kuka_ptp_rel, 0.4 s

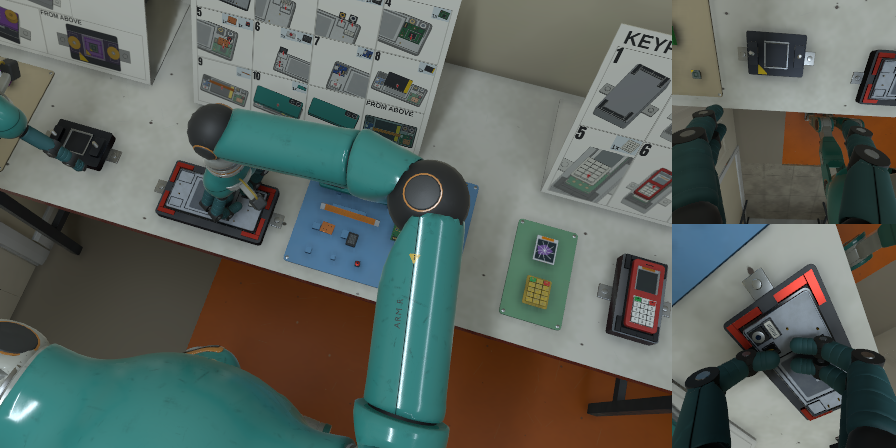R joints 127 27 -90 90 104 -76 -63, 436 96 872, -1 2 -100, -87 50 2, 9, tips 0 -13 126, 12 14 131, -12 14 130. L joints 56 118 -20 118 -62 87 -58, 379 392 990, 1 -1 -100, 0 -100 1, 126, tips 0 75 145, 12 -74 147, -12 -74 147. Torso joints 393. Base. Camera 134 -175 1794, 31 10 -94, 29 -96 -1

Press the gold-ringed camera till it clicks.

R: PTP_REL {A1 0.35, A2 0.26, A3 0.39, A4 0.06, A5 0.36, A6 -0.47, A7 -0.09}
R: GRIP(38.2)
R: SET_thumb({thumb_x 0.0, thumb_y -18.9, thumb_z 2.7})
R: SET_index({index_x 0.0, index_y 13.9, index_z 0.1})
R: SET_middle({middle_x 0.0, middle_y 13.7, middle_z -0.1})
L: PTP_REL {A1 -0.02, A2 -0.14, A3 0.16, A4 -0.01, A5 -0.07, A6 0.15, A7 0.12}
